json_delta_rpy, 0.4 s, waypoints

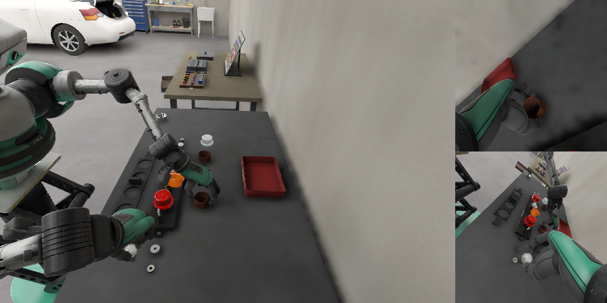R 516 -332 142, 1 0 -100, 16 99 1, 15, tips 15 32 124, 24 64 125, 6 60 125, -10 43 55, -22 42 50. L 644 -81 25, 0 0 -100, -100 0 0, 44, tips 15 -17 124, 24 -76 125, 7 -77 125, -10 -43 56, -22 -42 51. Base. Camera 690 -605 596, 5 81 -58, 100 -2 5

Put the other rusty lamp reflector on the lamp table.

{"right": {"position": {"x": 0.4, "y": 0.0, "z": -0.2}, "grip": 0.00, "thumb": {"thumb_x": 2.0, "thumb_y": 19.8, "thumb_z": -6.9}, "index": {"index_x": -2.9, "index_y": -15.6, "index_z": -5.8}, "middle": {"middle_x": 0.1, "middle_y": -4.6, "middle_z": -1.6}, "ring": {"ring_x": -0.3, "ring_y": 0.5, "ring_z": 0.6}, "little": {"little_x": 0.4, "little_y": 0.0, "little_z": -0.1}}, "left": {"position": {"x": -0.1, "y": 0.2, "z": -1.8}, "rotation": {"roll": 0.1, "pitch": 0.1, "yaw": 0.0}, "grip": 0.50, "thumb": {"thumb_x": -0.1, "thumb_y": 2.2, "thumb_z": 0.2}, "index": {"index_x": 0.0, "index_y": -2.3, "index_z": 0.1}, "middle": {"middle_x": 0.1, "middle_y": -2.4, "middle_z": 0.3}, "ring": {"ring_x": -0.5, "ring_y": 0.5, "ring_z": 0.6}, "little": {"little_x": 0.4, "little_y": 0.0, "little_z": 0.0}}, "base": {"forward": 0.1, "left": 0.0, "turn_left": 0.0}}
